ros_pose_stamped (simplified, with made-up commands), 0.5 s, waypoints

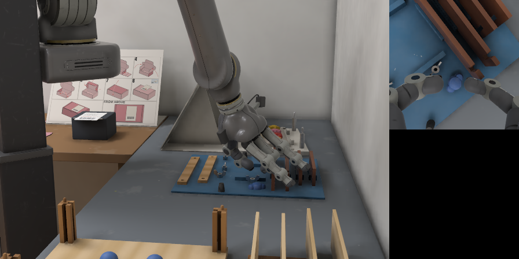R 385 -334 50, 43 -1 -90, 12 -99 7, 28, tips 0 -27 158, 30 123 158, 0 25 160, -30 125 157. Base. Camera -451 -1319 453, 54 81 -23, 83 -55 -1
pose: {position: {x: 0.3847, y: -0.3340, z: 0.0505}, orientation: {x: 0.973, y: 0.067, z: 0.221, w: 0.022}}
gripper: {position: 0.0282}
thumb: {thumb_x: 0.0000, thumb_y: -0.0270, thumb_z: 0.1577}
index: {index_x: 0.0303, index_y: 0.1232, index_z: 0.1584}
middle: {middle_x: 0.0000, middle_y: 0.0245, middle_z: 0.1595}
ring: {ring_x: -0.0303, ring_y: 0.1246, ring_z: 0.1569}
base: {forward: 0.0000, left: 0.0000, turn_left: 0.000}

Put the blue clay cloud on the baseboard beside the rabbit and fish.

pose: {position: {x: 0.3795, y: -0.3412, z: 0.0421}, orientation: {x: 0.971, y: 0.077, z: 0.227, w: 0.026}}
gripper: {position: 0.0280}
thumb: {thumb_x: 0.0000, thumb_y: -0.0263, thumb_z: 0.1578}
index: {index_x: 0.0303, index_y: 0.1252, index_z: 0.1570}
middle: {middle_x: 0.0000, middle_y: 0.0246, middle_z: 0.1595}
ring: {ring_x: -0.0303, ring_y: 0.1248, ring_z: 0.1576}
base: {forward: -0.0001, left: 0.0000, turn_left: 0.000}
